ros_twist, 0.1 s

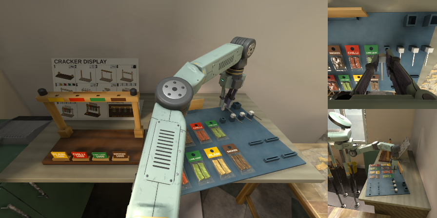R 657 -487 128, 0 0 -100, -14 -99 0, 18. Base. Head -20 36. Camera 238 -30 493, 76 -28 -59, -34 -94 0

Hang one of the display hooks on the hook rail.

twist: {linear: {x: 0.051, y: 0.179, z: 0.124}, angular: {x: 0.00, y: -0.02, z: -0.09}}
gripper: {position: 0.008}
cmd_vel: {linear: {x: 0.000, y: 0.000}, angular: {z: 0.00}}
head: {pan: 0.00, tilt: 0.00}
